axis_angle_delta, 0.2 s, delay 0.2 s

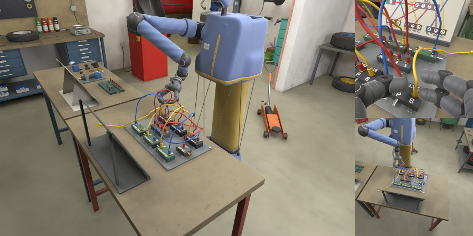R 681 148 122, 80 34 -50, 38 -92 -1, 15, tips 0 -20 158, 15 18 160, -15 18 160. Base. Camera 1443 1296 830, -52 -69 -51, -80 60 1

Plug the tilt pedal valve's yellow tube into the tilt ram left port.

position: -0.5 -0.3 2.4; rotation: -0.11 0.97 -0.23 5.8; thumb: 0.0 0.0 0.0; middle: 0.0 0.0 0.0
base: 0.0 0.0 0.0
